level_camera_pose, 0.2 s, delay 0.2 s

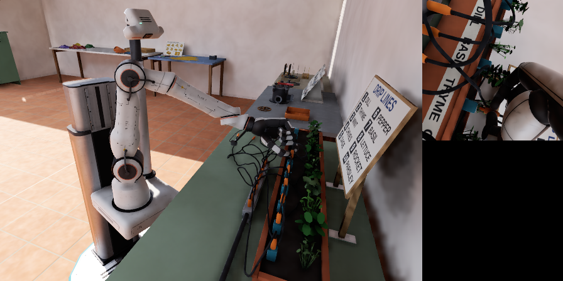R 335 452 856, 53 37 -76, 83 -6 55, 0, tips 25 53 155, 26 80 157, 9 65 89, -14 61 79, -31 59 72. Base. Camera 1420, 1 43 90, 100 -3 0
R584613464553537424583494555000t500500500i500500500m500500500r500500500l500500500 B500500500

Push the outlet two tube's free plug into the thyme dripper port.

R584614464553537424583496555000t501505498i501495498r499501500l501500500
